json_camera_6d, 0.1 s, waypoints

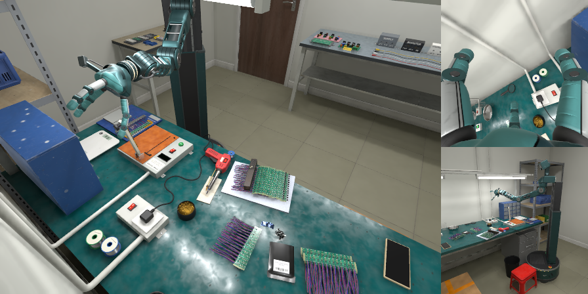R -346 -79 636, -44 87 -22, 0 24 97, 148, tips 0 -84 153, 73 42 153, -73 42 152. Base. Camera 1560, 0 -75 -66
{"arm": {"position": [-0.346, -0.079, 0.636], "rotation": [-0.900, -0.423, 0.106, 0.001, 0.241, 0.971], "gripper": 0.148, "thumb": [0.000, -0.084, 0.153], "index": [0.073, 0.042, 0.153], "middle": [-0.073, 0.042, 0.152]}, "base": [0.000, 0.000, 0.000]}

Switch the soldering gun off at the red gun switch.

{"arm": {"position": [-0.340, -0.065, 0.664], "rotation": [-0.924, -0.310, 0.223, 0.187, 0.142, 0.972], "gripper": 0.148, "thumb": [0.000, -0.084, 0.153], "index": [0.073, 0.042, 0.153], "middle": [-0.074, 0.043, 0.153]}, "base": [0.000, 0.000, 0.000]}
